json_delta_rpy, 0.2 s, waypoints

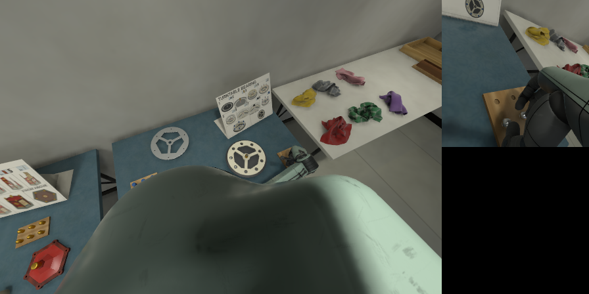R 206 -576 823, 0 0 -100, 59 -81 0, 14, tips 22 33 129, 24 79 131, 8 53 89, -14 48 79. Base. Camera 86 -30 1678, 41 -22 -89, -47 -88 0

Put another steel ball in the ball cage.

{"arm": {"position": {"x": -0.4, "y": -3.4, "z": -0.2}, "rotation": {"roll": -0.4, "pitch": 0.1, "yaw": -0.2}, "thumb": {"thumb_x": 0.1, "thumb_y": 0.0, "thumb_z": 0.0}, "index": {"index_x": 0.0, "index_y": 0.1, "index_z": 0.0}, "middle": {"middle_x": 0.0, "middle_y": 0.0, "middle_z": 0.1}, "ring": {"ring_x": 0.0, "ring_y": 0.1, "ring_z": -0.4}}, "base": {"forward": 0.2, "left": 0.0, "turn_left": 0.0}}
